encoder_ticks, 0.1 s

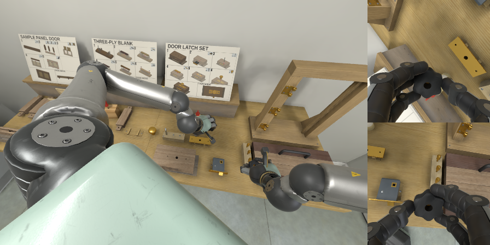R joints 99 20 -126 129 -47 -51 -126, 480 -35 1041, 57 27 -77, 61 -77 19, 37, tips 0 -28 145, 23 11 146, 0 27 146, -23 14 147. L joints 65 63 -89 130 -49 -55 114, 521 224 1036, 63 -2 -78, -73 34 -60, 36, tips 0 26 144, 23 -10 146, 0 -28 146, -23 -17 146. Torso joints 900. Base. Head 40 52. Camera 129 33 1620, 46 40 -79, 64 -77 -2
3176,2276,616,3515,1514,1464,612,37,0,-28,145,23,11,146,0,27,146,-23,14,147,2782,2769,1032,3529,1494,1419,3346,36,0,26,144,23,-10,146,0,-28,146,-23,-17,146,900,0,0,2048,2503,2639

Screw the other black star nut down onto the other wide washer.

3175,2272,618,3514,1509,1464,619,22,0,-13,140,23,5,144,0,17,143,-23,4,143,2782,2772,1032,3529,1499,1420,3341,22,0,4,136,23,-8,145,0,-12,141,-23,2,138,900,0,3,2050,2503,2639
